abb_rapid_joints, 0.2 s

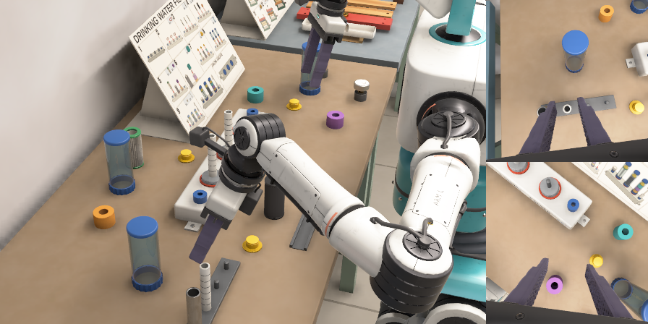R joints 125 75 -119 124 -83 79 16, 401 -305 999, 18 11 -98, 51 -86 0, 67. L joints 81 91 -70 127 -96 81 37, 411 391 1013, 37 0 -93, 1 -100 1, 39. Torso joints 375. Base. Camera 51 1238 1807, 27 -78 -56, -95 -32 0
T_ROB_R: MoveAbsJ [125.5,75.3,-118.6,123.8,-83.0,78.5,15.9], vmax, fine, tool0;
T_ROB_R: g_MoveTo 67.2;
T_ROB_L: MoveAbsJ [81.3,90.7,-69.9,126.8,-96.0,81.4,37.4], vmax, fine, tool0;
T_ROB_L: g_MoveTo 38.7;
Set_torso [375.0];
Set_base [0.0,0.0,0.0];

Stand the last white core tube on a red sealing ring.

T_ROB_R: MoveAbsJ [125.5,75.3,-118.6,123.9,-83.1,78.6,16.0], vmax, fine, tool0;
T_ROB_L: MoveAbsJ [79.9,91.4,-70.9,127.3,-97.5,79.4,37.5], vmax, fine, tool0;
Set_base [0.1,0.0,0.0];
